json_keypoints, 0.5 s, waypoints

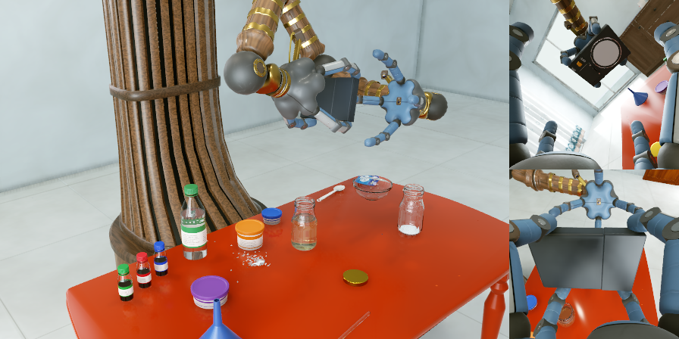R 659 -22 401, -6 94 -35, 81 -16 -57, 130, tips 0 -78 179, 74 -4 179, -5 71 179, -73 3 179. L 650 148 372, 0 -97 24, -99 -4 -15, 195, tips 0 110 179, 110 0 179, 0 -110 179, -110 0 179. Camera 1439 -895 689, -72 59 -37, 64 77 -2
{"right": {"points": [667.1, -134.4, 443.2, 599.0, -10.5, 444.0, 719.7, -33.9, 358.8], "thumb": [0.0, -78.0, 178.8], "index": [74.1, -3.7, 178.8], "middle": [-4.9, 71.3, 178.7], "ring": [-72.6, 3.5, 178.8]}, "left": {"points": [649.8, 264.0, 342.9, 543.6, 143.4, 356.2, 756.5, 151.9, 388.0], "thumb": [0.0, 109.7, 178.8], "index": [109.8, 0.0, 178.8], "middle": [0.0, -109.8, 178.8], "ring": [-109.8, 0.0, 178.8]}}

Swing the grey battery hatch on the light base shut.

{"right": {"points": [668.2, -97.1, 437.6, 607.7, 26.3, 442.7, 715.2, 9.2, 364.1], "thumb": [0.0, -58.5, 177.2], "index": [45.1, 16.0, 173.8], "middle": [15.1, 44.2, 173.6], "ring": [-45.6, -16.6, 173.8]}, "left": {"points": [650.8, 263.8, 343.8, 543.8, 143.7, 356.0, 756.6, 150.7, 388.5]}}
